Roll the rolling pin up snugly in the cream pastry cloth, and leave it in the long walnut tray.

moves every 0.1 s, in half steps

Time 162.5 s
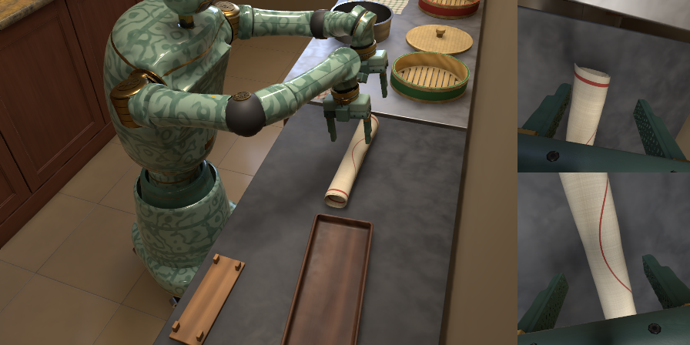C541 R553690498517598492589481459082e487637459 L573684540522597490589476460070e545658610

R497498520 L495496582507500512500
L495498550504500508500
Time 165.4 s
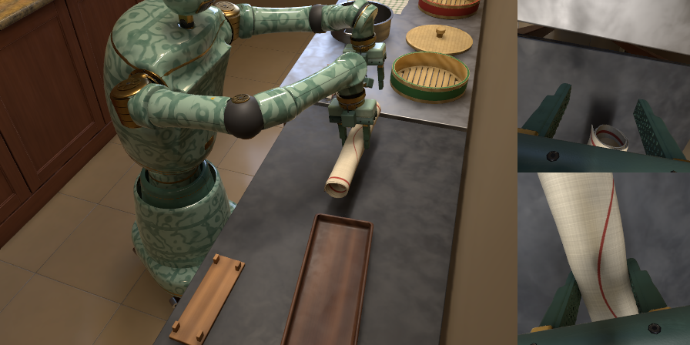C541 R555690489516598493590482461048e485638455 L573684552516598493590482460070e544657619

R470500394500496500500
R470502394500496500500e448508433
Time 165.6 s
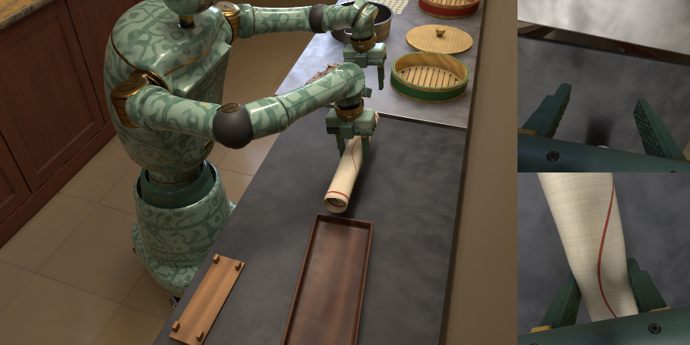C541 R552690478516598493591482462048e480638447 L573684551516598493590483460070e544657619

R472500393500496498500e446512437 L498498502
R472502393498496498500
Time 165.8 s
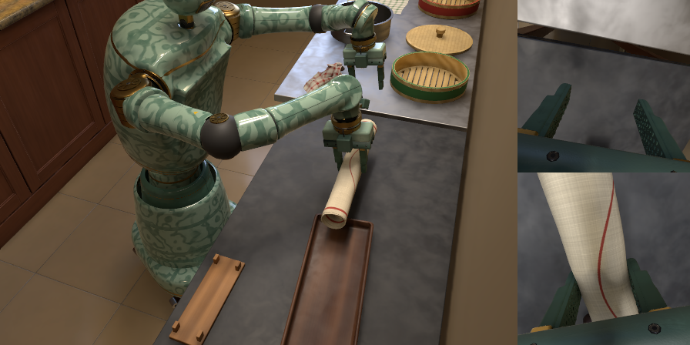C541 R550691469517598494591482463048e474639440 L573684551516598493590482460070e544657619

R472500395498496500500
R470500396500496500500
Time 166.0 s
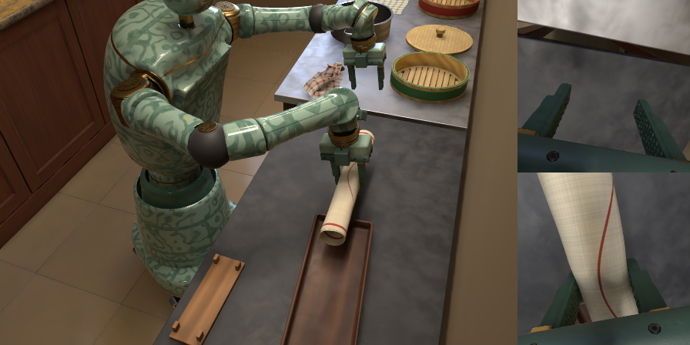C541 R546691455518598493592481465048e469640435 L573684552516598493590482460070e544657619

R470500394
R470500394500498498500
